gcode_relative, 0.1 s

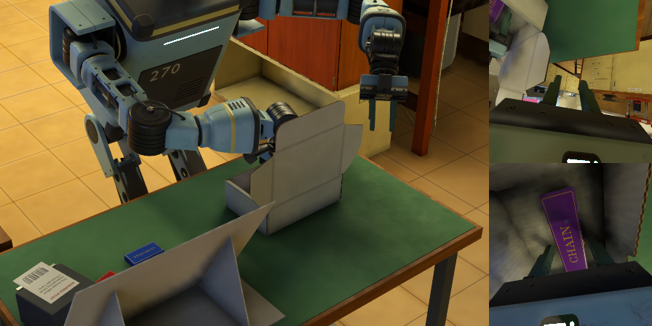R 521 -3 19, -1 -1 -100, -100 1 1, 65. L 644 204 194, 55 -56 -62, 72 70 1, 35. Base. Camera 1732 -1093 1145, -66 53 -54, 63 78 0

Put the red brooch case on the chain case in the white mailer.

T1 G91 G1 X0.0 Y0.0 Z19.0
